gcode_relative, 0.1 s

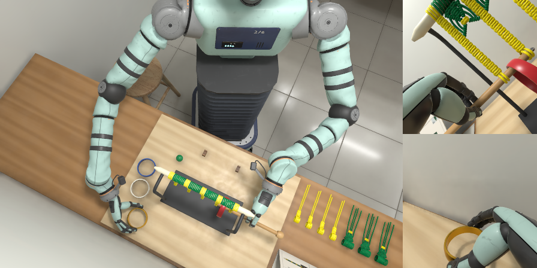R 640 -357 854, 20 74 -64, 98 -21 6, 65, tips 13 1 104, 17 78 105, 3 79 105. L 638 24 937, 50 -24 -83, -75 36 -56, 7, tips 13 -31 104, 18 -50 106, 4 -51 105. Base. Camera 659 -131 1895, -30 -1 -95, -1 100 0

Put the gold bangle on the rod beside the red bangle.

T1 G91 G1 X-14.6 Y-1.5 Z6.8 A2.9 B0.5 C-1.5 S50.4
T2 G91 G1 X0.0 Y0.0 Z0.0 A0.0 B0.0 C0.0 S0.0
